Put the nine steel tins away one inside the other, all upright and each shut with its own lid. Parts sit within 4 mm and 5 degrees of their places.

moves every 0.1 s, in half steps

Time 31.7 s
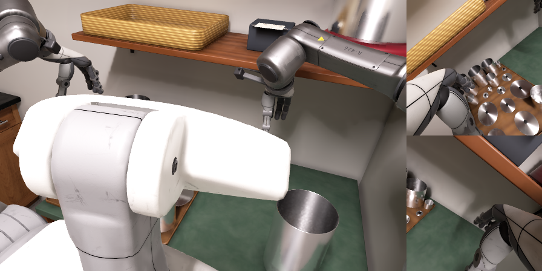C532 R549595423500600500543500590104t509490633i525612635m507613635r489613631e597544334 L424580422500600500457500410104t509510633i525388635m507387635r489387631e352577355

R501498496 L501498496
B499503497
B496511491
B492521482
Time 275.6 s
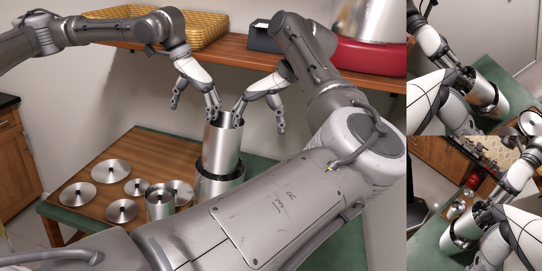C532 R539590407513599494408514537093t510497634i525606635m506606635r489606631e545549318 L496590424487599505408486538093t510504634i525395635m507394636r489395631e393547444

hold
hold
Ri500487502 Li500512502r499504500
R504498496 L496500501
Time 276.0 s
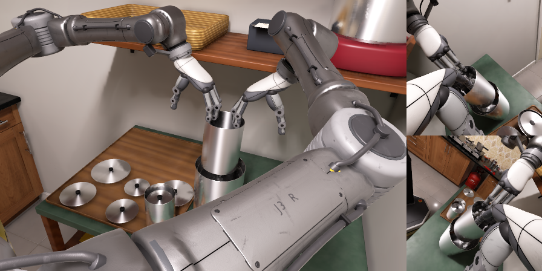C532 R539590406513599494408514537093t510497634i525606635m506606635r489606631e545550318 L496590424487599505408486538093t510504634i525394635m507394636r489394631e393547444

R510500499i500486502 L500502506
R516506502 L504508507r500503501
R514518500 L503520506
R509532497 L499532501
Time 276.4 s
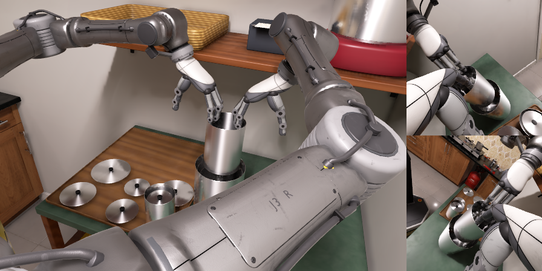C532 R540592408513599494408514537093t510497634i525606636m506606635r489606631e544550319 L497592425487599505408486537094t510504634i525394635m507394636r489394631e395549444

R506544494 L494544500e497518500
R506550492 L493550499r499504500
R506552492i501487501r499496501 L493554499i501513502
R506558492 L494558497
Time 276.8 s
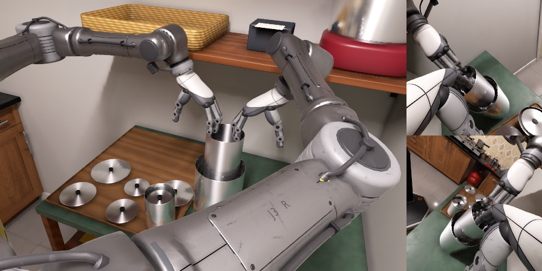C532 R540602408513599494408514537093t510497634i525606636m506606635r489606632e544556319 L497602426487599505408486537094t510504634i525393635m507394636r489393631e394553444

R504564493e493530504 L494564497
R504572493r499496500e490536504 L493574499i500514502
R506576492e489540503 L493578499
R504578490e487540504 L493578499
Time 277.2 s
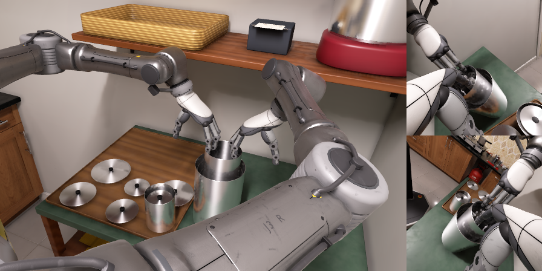C532 R540617408513599494408514537092t510497634i525605635m506606635r489605631e543564319 L497617425487599505408486537094t510504634i525394635m507394636r489394631e394561443

R504578490i500488502r499497500e486538506 L492580497i500514502
R504576490 L492578497i499515502
R504572493 L492574497
R504566493i499487502 L493566499r499504501
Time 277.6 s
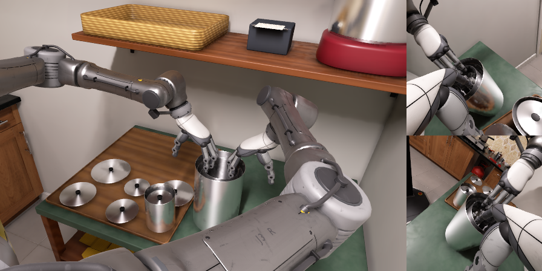C532 R540633408512599494408514537093t510497634i525606635m506606635r489606631e540572319 L497633425487599505408486538093t510504634i525394635m507394636r489394631e394569442

R504550493 L493552499
R506534492 L493536499
R506520492r500496501 L493522499i500514502r500504501
R504514490 L493514499
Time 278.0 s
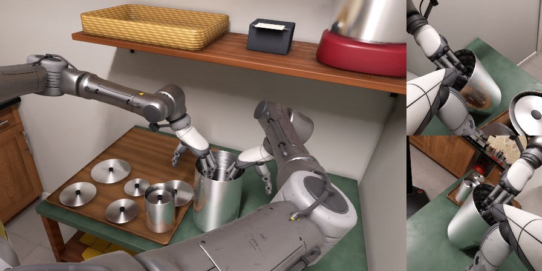C532 R540641408513599494408514537093t510497634i525606635m506606635r488607631e538576320 L496641425487599505408486537093t510504634i525394635m507394636r488394631e394574441

R503508489i500486501 L492510497
R501504490 L490506496
Lr500503500
hold
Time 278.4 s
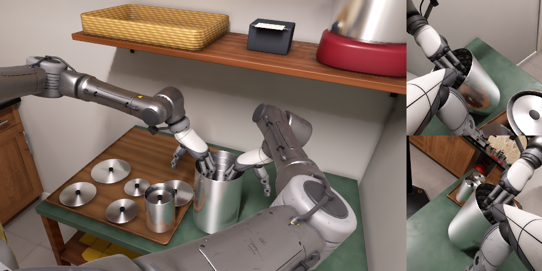C532 R539643407513599495408514537092t510497634i525605635m506606635r489606631e538577319 L496643424487599505408486538093t510504634i525394636m507394636r489394631e393575440

R507500493
Ri499487502
Rt500498500i499489502m500501500r499498501 Lt500503500i500511502m500497500r499499501
R503498494t499495500i499493503m500505500r499501501 L497502500t499506500i500506503m500494500r499498501
R499498496t499494499i500495503m500507500r499503501 L500502497t499505499m500494500r499496501
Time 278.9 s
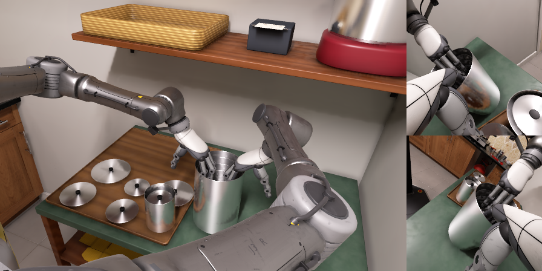C532 R539643407513599495408514537098t509493634i524606636m506609635r488607632e538577319 L496643424487599505408486537100t509508633i525393636m507390636r488392632e393575440

R496500499i500495502r500504500 L504500496i500506502r500494500
R494500497i500497501r500505500 L504500496i500504501
Rt500499500i500498500r501504499 Li500502500
Ri500501499 Li499500500r500500499
Ri500503499 Li499498499
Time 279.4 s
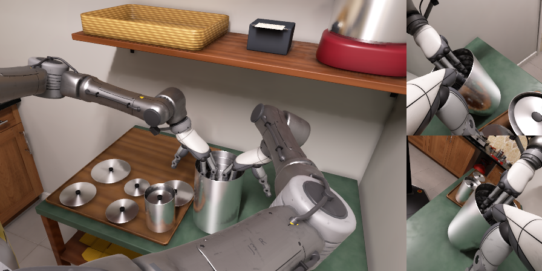C532 R538643407513599494408514538102t509490633i524604637m506613635r489613631e538577319 L497643424487599505408486537102t509510633i525395637m507388636r488387631e394576440

Ri501504499 Li500497499
Ri501506498 Li500496499
Ri501506498 Li500495498
R499496496i501506498 L500496497i500495498
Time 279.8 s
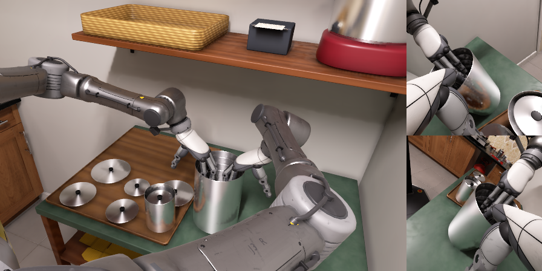C532 R539643407513599494408514538104t509490633i525608636m506613635r489613631e538578319 L497643424487599505408486537104t509510633i524392636m507388636r488387631e394576440

R499486496i501506498 L499486496i500495498
R499476496i500506498 L499476496
R499470496i500504499 L500470497
R499464496i500502499 L500462497i501496499
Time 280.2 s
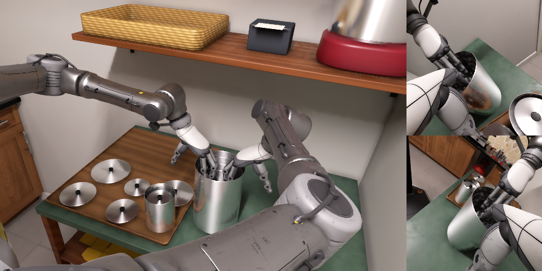C532 R539639407513599494408514538104t509490633i525613635m506613635r489613631e539576318 L497639424487599505408486537104t509510633i524391636m507388636r488387631e394574441

R501446496e507470504 L499446496
R501430496e510460504 L499432496
R501426496e507460504 L497428497
R500434494e504466504 L499432499
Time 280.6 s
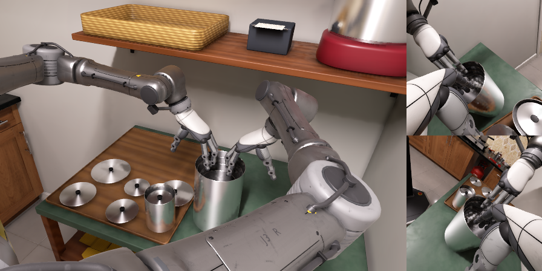C532 R539625407513599495408515538104t509490633i525612635m506613635r489613631e543569317 L496625424487599506408486537104t509510633i525388635m507388636r488387631e393567442

R500450494 L497450497
R501468496 L499466499
R500484497 L500484497
hold
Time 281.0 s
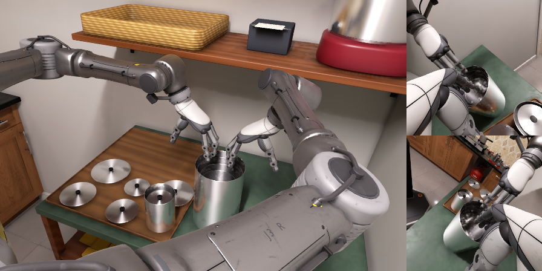C532 R539620407513599494408514538104t509490633i525612634m506613635r489613631e544565317 L496620424487599505408486537104t509510633i525388635m507388636r488387631e393563443

R499498496
hold
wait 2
R500498494 L500496494
hold
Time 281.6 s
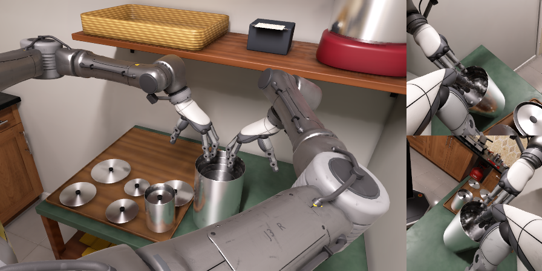C532 R539620407513599494408514538104t509490633i525612634m506613635r489613631e544565317 L496620424487599505408486537104t509510633i525388635m507388636r488387631e393563443

R500498494
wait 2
R494496494t500502501i500499501 L497498497t500499501r500501500
R482492490500504500500t501506501i500493501m500496500r500496500 L487498499500504500500t501493501i500503501m500503500r500505500
R466486483499510501500m500495500r500495500 L472498500499508501500i500505501m500505500r500506500
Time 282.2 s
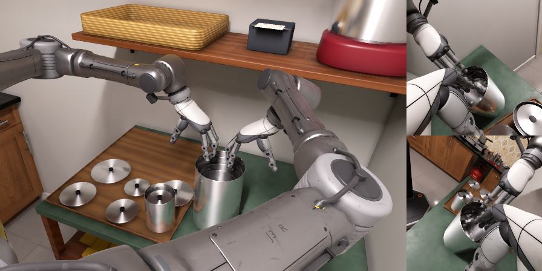C532 R538619406513599494409514539103t509492634i525610635m506612635r489612631e545566316 L495620424487599505409486538104t509509633i525388635m507388636r488389631e392563443

R442478473497516500500t500503500m500495500r500495500 L453498501500514503500t500497500i500504500
R424476466497520500500m500496500r500496500 L436500504500520506500i500503499m500504499r500502500e462478501
R407484463496522501500m500498500r500498500 L422506504499524507500t500501500
R401498460496524501500 L418516505497526506500i500501500m500501500
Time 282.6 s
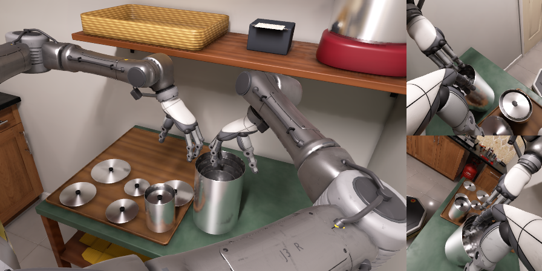C532 R523615401513599490415516550094t510496634i525605636m506606635r489606631e549567309 L483620426485599507415483550094t510504634i525394635m507394635r488393631e383558443

R404520460493526501500t499503501i500496501m500498500e507520479 L419532507497526506500t500496501i500504501m500502501
R408540461493526501500t500501500i500501500m500499500 L424544508499526507500t500499500i500500501m500500501
R420558467494526503500t500505500i500498500m500499500 L432552505497528508500i500499500
R425572470496526501500t500510500i499495500m500498500 L438556502497526508500t500501499m500499500
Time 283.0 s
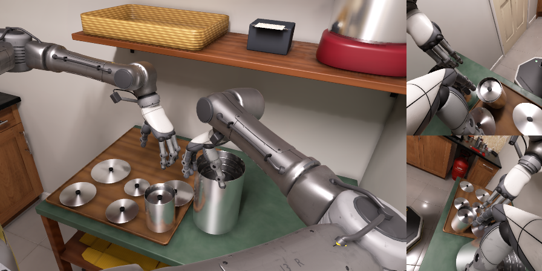C532 R504623393510598484426518565090t510498635i525604636m506605635r489606631e550573305 L467629428483598509427481566092t510503634i525395636m507395636r488393631e373558442

R432576471496524501500t500516501i499491501m500495500 L448554501499524507500
R435574474496522501500t499495499i500504499m500501500 L459548498500520506500
R444560488497518500500m500503500 L479538487500512503500
R452546505500512500500 L499530476500506503500
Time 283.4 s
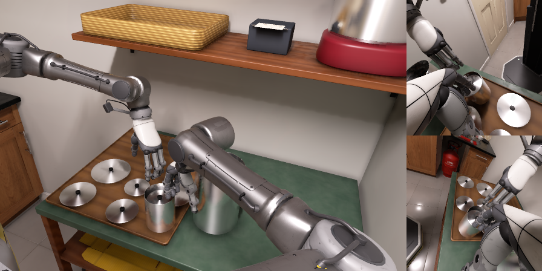C532 R490638389507598479437521575088t510500634i525604635m506604635r489606631e546585305 L458639427481598510438480576093t510504634i525394636m507394636r488393631e371562441

R465528515500504500500i500502500 L509518475
R479514515 L511508480
R490502507 L506500489
L501498493
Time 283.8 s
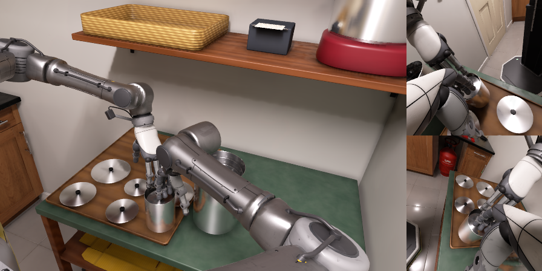C532 R485642392506597478439521576092t510496634i525606635m506604636r489606631e542588308 L460642424480597511439479576092t510504634i525394636m507396636r488393631e373564441

hold
Rm500502500 Lm500498499
R501498499m500503499 L501498496
R500508500 L501508496
